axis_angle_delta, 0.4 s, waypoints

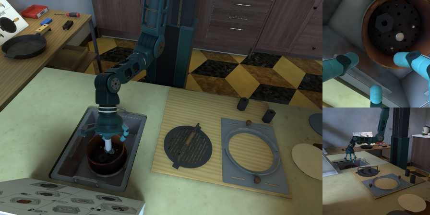R 463 -39 807, 0 0 -100, -94 -33 0, 55, tips 0 -36 152, 31 18 153, -31 18 153. Base. Camera 813 238 1465, -65 -18 -73, -32 95 5

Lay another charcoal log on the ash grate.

position: -9.8 10.8 2.6; rotation: 0.00 0.01 1.00 24.3; gripper: 5.5; thumb: 0.0 0.0 0.0; index: 0.0 0.0 0.0; middle: 0.0 0.0 0.0
base: 0.0 0.0 0.0
